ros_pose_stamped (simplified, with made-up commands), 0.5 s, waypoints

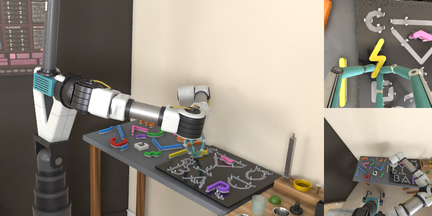R 569 -317 31, 17 -13 -98, -54 -84 2, 6, tips 0 -12 199, 4 7 197, -4 7 197. Base. Camera -766 -1399 833, 67 66 -32, 71 -70 5
pose: {position: {x: 0.5692, y: -0.3166, z: 0.0308}, orientation: {x: 0.955, y: -0.277, z: 0.098, w: 0.039}}
gripper: {position: 0.0061}
thumb: {thumb_x: 0.0000, thumb_y: -0.0125, thumb_z: 0.1985}
index: {index_x: 0.0042, index_y: 0.0067, index_z: 0.1970}
middle: {middle_x: -0.0041, middle_y: 0.0069, middle_z: 0.1965}
base: {forward: 0.0000, left: 0.0000, turn_left: 0.000}

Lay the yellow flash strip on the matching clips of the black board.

pose: {position: {x: 0.5693, y: -0.3168, z: 0.0345}, orientation: {x: 0.955, y: -0.277, z: 0.098, w: 0.039}}
gripper: {position: 0.0112}
thumb: {thumb_x: 0.0000, thumb_y: -0.0160, thumb_z: 0.1983}
index: {index_x: 0.0065, index_y: 0.0074, index_z: 0.1975}
middle: {middle_x: -0.0073, middle_y: 0.0082, middle_z: 0.1966}
base: {forward: -0.0001, left: -0.0001, turn_left: 0.000}
